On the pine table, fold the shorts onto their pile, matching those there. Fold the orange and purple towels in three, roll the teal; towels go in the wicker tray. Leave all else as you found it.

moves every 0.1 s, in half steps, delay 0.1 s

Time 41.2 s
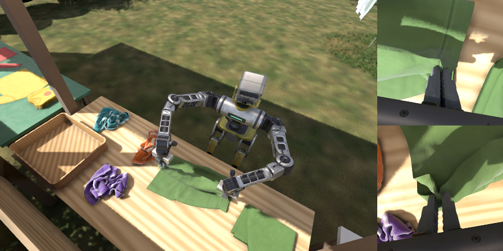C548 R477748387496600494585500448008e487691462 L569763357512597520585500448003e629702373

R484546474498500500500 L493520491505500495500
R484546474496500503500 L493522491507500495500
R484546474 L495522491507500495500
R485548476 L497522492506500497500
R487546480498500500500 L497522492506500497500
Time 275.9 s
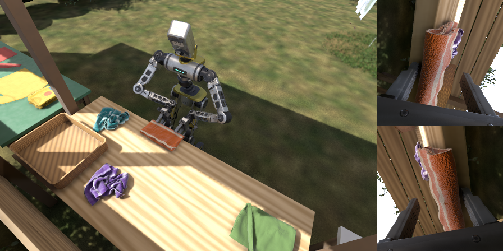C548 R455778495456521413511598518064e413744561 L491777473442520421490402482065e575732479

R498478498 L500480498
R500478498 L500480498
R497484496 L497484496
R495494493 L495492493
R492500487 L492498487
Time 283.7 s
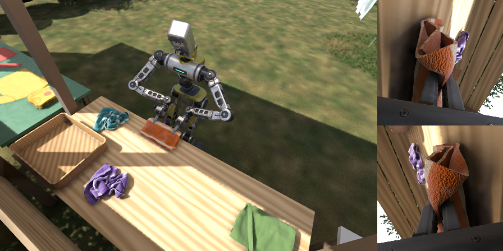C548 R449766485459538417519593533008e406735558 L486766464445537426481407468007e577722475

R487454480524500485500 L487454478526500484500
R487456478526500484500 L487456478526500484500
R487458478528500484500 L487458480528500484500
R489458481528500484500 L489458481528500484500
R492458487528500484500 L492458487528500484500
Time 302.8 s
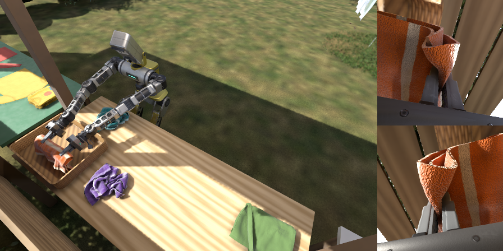C548 R289750423457521412511598518007e324732542 L326750402441519421490402483007e407730498

hold
hold
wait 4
R501504504502500500500 L498504502504500497500
R503510508504500497500 L501512504507500495500e520470473
R506518513509502495500 L507518509509500495500
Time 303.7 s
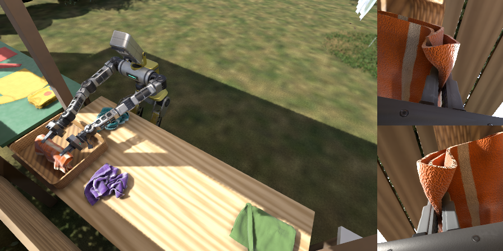C548 R289751424457522413512597519007e323732543 L326751402442523422488403480007e409727496

R510524515513500492500 L510524515511500494500
R512526516515500492500 L513528518515500492500e531472474
R511532521515500490500 L513532520517500490500e525484478
R513534520517500490500 L513532520517500490500e522492481
R511534521519500489500 L511534521519500489500e516500488
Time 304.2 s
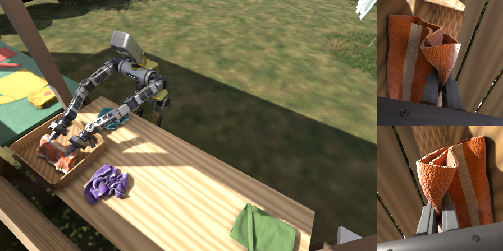C548 R292758428459536416519593530007e319732546 L329758406444536425482407469007e416721489

R513532518519500489500 L511534521518500487500
R513532518519500489500 L513534520518502487500
R513534520519500489500 L513532520519502489500
R511534521518500487500 L513532520519500489500
R513532522516500488500 L513532522517500490500
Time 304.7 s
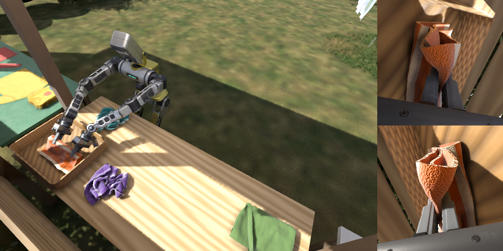C548 R296768434463554425529584547007e317732547 L332768412448554434471416453007e420720486

R513530522517500490500 L513532522517500490500
R513530520517500492500 L513530520517500490500
R511526519513500492500 L513526518515500492500
R510520515511500492500 L510520515511500492500
R505514509507500495500 L508514511507500495500
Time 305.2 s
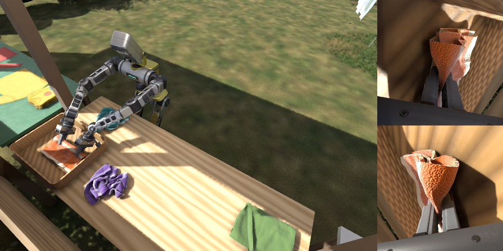C548 R299774439468565431534576556007e316733548 L335774417453566441466425444007e421721486

R503508504
L502504502
R500500502502500500500
hold
hold
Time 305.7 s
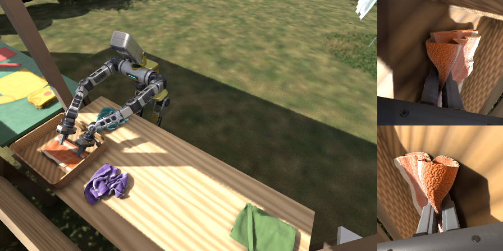C548 R299776440469568433535574558007e316733548 L336776418454568443464427442007e421721485

hold
R500500502502500498511 L500502500502500500511
R502500502504500497523 L502502502504500499523
R500498500504500497500 L500496500504500499500
R499494496504500497500 L497492496
L495494497502500500500
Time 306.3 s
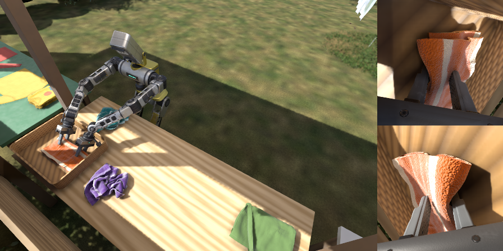C548 R299775440470569435537572559030e317732548 L336775418455570444463429440030e420721486

R500498498
hold
hold
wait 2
R503496506504500499500 L505496503502500498500
R506490511506500497504e490484503 L507490509506500497504
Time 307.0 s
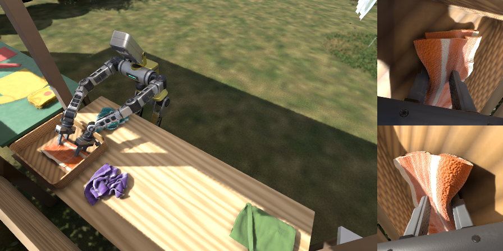C548 R299775440470570435537571560030e317732547 L336775418455570445463429440030e420721486

R510484515509500495500 L510484517509500495500
R513482520513500492500 L511480521511500492500
R515476522513500490500 L513476522513500492500
R513472524515500490500 L515474524515500492503
R513470522513500492500 L513470522513500492500
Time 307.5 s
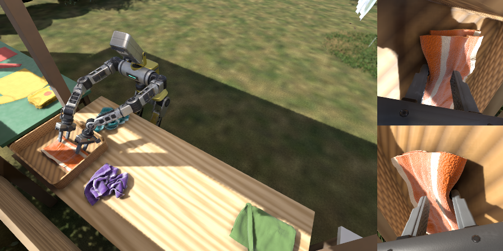C548 R302771444474577442541563566034e315728548 L338771422459577451459436434034e423717485

R511468519511500494503 L513468518511500492500
R508468517511500494500 L510466517511500492500
R510466515509500495500 L510466515509500495500
R510464513507500495500 L508464513508500497500e504472501
R508464511 L508464513506500497500
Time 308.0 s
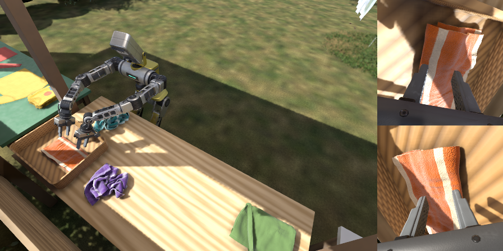C548 R305761449480585451544553572037e314721548 L342761428464584460456447428037e425709484

R506464511504500497500 L506464511504500497500
R506464511 L508464511
R508462511502500498500 L507464509502500498500
R508464511502500498503 L507462509502500498503
R505464509504500499500 L506464511504500497500
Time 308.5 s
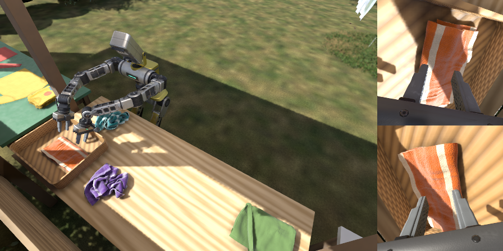C548 R307752452481586453545550574037e313718549 L344752430466586462455450427037e427704484

R505464509504500499500 L505464509
R507464509 L505466509502500500500
R503468508502500498500 L505468507502500500500
R503476506 L503474506
R502482502 L503484504502500498500
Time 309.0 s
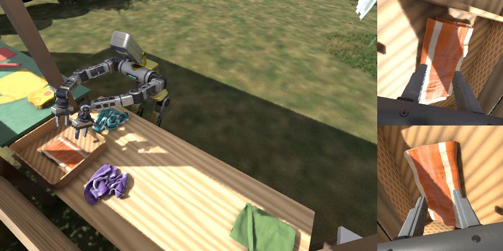C548 R308742455483588455546548575040e313712549 L345742433467587464454452425040e428699485

L500492502
R500498500
hold
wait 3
R500502500
hold
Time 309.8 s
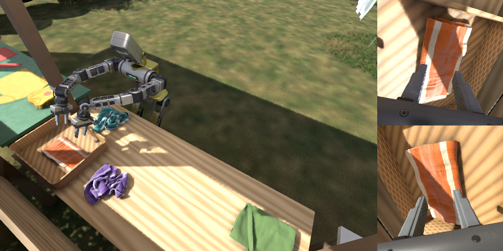C548 R309740455483588455546548575040e313712549 L345741433468588465454453425040e427699485

hold
hold
R503498504500502500500 L504498499503494504500
R505496509500504500500 L510496497503488506500
R508492515502506500500 L515494492505480507500
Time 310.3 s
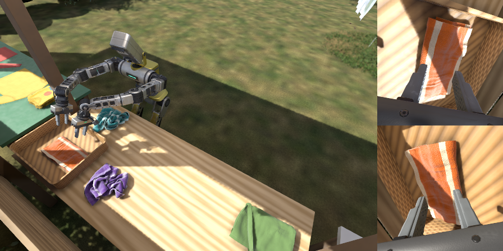C548 R309740456482588455547548574040e313712549 L346740433467588464458453423040e429699484

R509492519502506498500 L519494491507474509500e518486498
R511490521500508498500 L523494491510470513500
R513488522500510498500e486488516 L527494490510468513500
R513488524502510498500e489488512 L527496488510468513500
R513488524502508498500 L527496488510468513500
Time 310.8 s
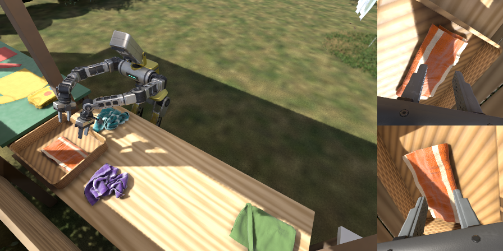C548 R312738461480588457553547571040e310711552 L351739431468587463482456412040e433696483

R511488525502508498500 L527498488510468515500
R514488526500510498500 L529496488510468515500
R514488526500510498500 L527498490510468513500
R512488527502510498500 L527498490510468513500
R512488527502510498500 L529500488510468513500
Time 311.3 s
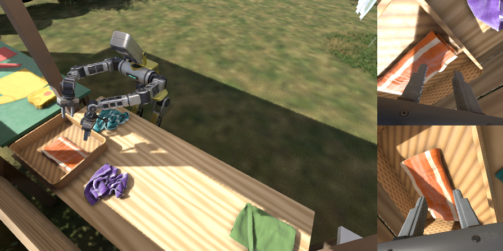C548 R316734468478589460561545566040e307709556 L359738428468586461518465408040e441695481

R514488526502508498500 L531500488510468513500
R512488527501508496500 L529500488510468513500
R514488526501510496500 L529500488510468515500
R514486526500510498500 L531500488512468516500e530494498
R514486528500508498500 L529500490512470516500
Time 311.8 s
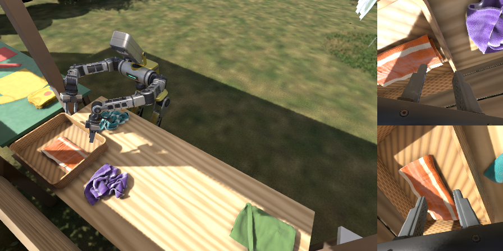C548 R319731475477590462567543561040e305708558 L367738424469586460546477414040e447695480

R512488529501508496500 L529500490511474519500
R512488527501508496503 L531504490511476523500
R514486526501508496500 L533506489513474524500
R514486528499508494500 L533506489513474524500
R512486529499510494500 L531508490511476525500
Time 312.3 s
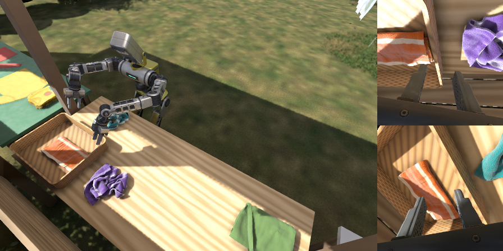C548 R323727483478590464573540555043e303707561 L376739421461583461570500429040e460697478

R512486529501508496500e494484513 L533510489511476523500
R514486528501508496500e494476515 L535512489511476523500
R512486531501508496500e493474519 L533512487511476525500
R514486530501508496500e493474521 L533514487513476524500
R512486531499508496500e493470523 L532514485513474522497
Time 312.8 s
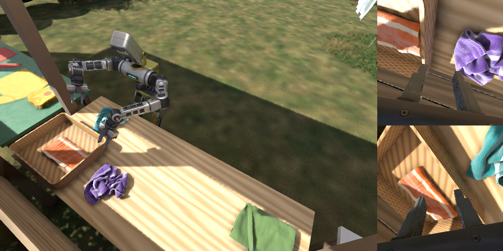C548 R326723491478591466579537550043e301701565 L385742418452578460582524448040e472701478

R513486533499508496500e495474521 L532514485513474522500
R515488534501508496500e495480519 L530514484511476525500
R515488534501508494500e495484519 L528516482511476525500
R515488534501508494500e495480521 L526518480513476522500
R513488537501510496500e495476525 L522518481515478522500
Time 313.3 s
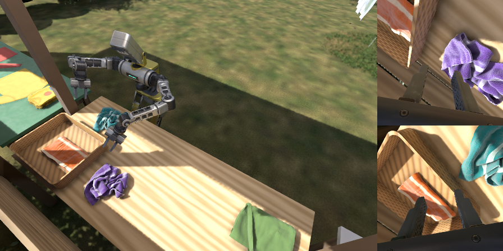C548 R330720499480592467583534544043e300697570 L392746414446572457584545469037e480705479

R515490538501510496500e497478523 L521518479517480524500
R518490542501508496500e496478527 L521522479520482526500
R518490544501508496500e496476529 L521526479522484525500
R518490546501508496500e498480527 L520528481522484525500
R517492548503508494503e495488525 L519532479521484523500
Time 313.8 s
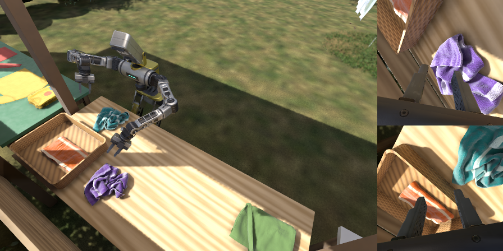C548 R334717510481593469588530537043e299690577 L397752409437567460575566493037e484711480

R519490548503508494500e498480529 L519534479521484523500
R519490550501510496500e500476530 L517534479522486525500
R519492550501508496500e500482528 L518534481521486523500
R516494544501508496500e497490525 L516532482519486520500
R513496535501506496500 L510526484514490516500
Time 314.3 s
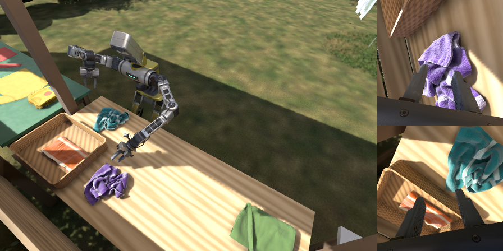C548 R339715523483594472592526530046e298686584 L402761403429560463558580518037e486719480

R510498525502504498500 L509518489510492513500
R504498514
L502502498
hold
hold
hold
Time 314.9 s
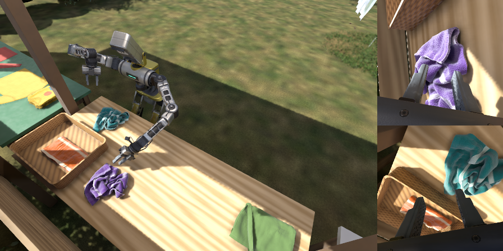C548 R341715528483595473593524528046e298685587 L404764401426557463551582525037e485723480

hold
L498500502
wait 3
L496500501
L490502499500498502500
L484506498500496502500
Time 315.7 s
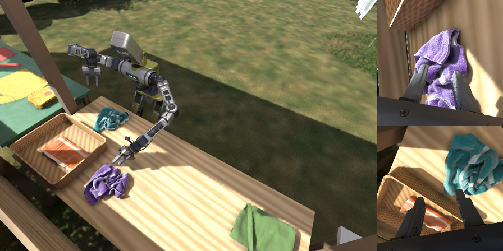C548 R341715528483595473593524528046e298685587 L403764402426557463551582525037e485723480

L481510497498496502500
L479512497498496502500
L479514497498494502500
L479516497498494502500
L481516495499494504500
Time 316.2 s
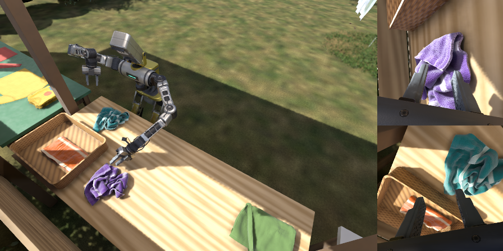C548 R341715528483595473593524528046e298685587 L398767401427555459548584526037e482725479

L485516492499494504500
L485516492498496502500
L487520494
L487522494500498500500
L487520494
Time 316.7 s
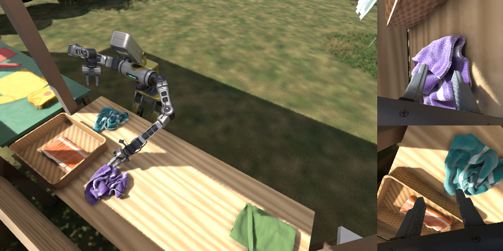C548 R341715528483595473593524528046e298685587 L394771399427553456545585527037e478727478

L487516494
L485508492
L484504490
L480502489
L480500487
